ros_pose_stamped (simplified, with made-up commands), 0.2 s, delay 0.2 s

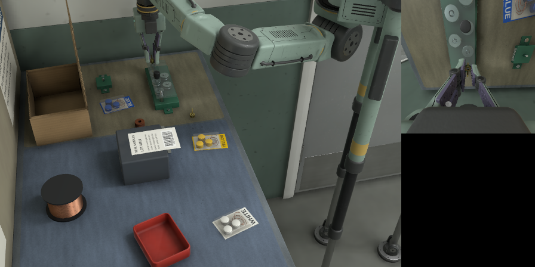R 727 76 68, 1 1 -100, 88 47 1, 11. Base. Camera 213 1277 895, 22 -72 -66, -96 -29 0
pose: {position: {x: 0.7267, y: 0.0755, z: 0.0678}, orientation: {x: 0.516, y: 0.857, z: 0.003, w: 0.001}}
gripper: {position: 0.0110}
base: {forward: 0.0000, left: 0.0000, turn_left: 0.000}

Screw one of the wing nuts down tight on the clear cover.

pose: {position: {x: 0.7271, y: 0.0781, z: 0.0638}, orientation: {x: 0.517, y: 0.856, z: -0.001, w: -0.002}}
gripper: {position: 0.0076}
base: {forward: -0.0001, left: 0.0000, turn_left: 0.000}
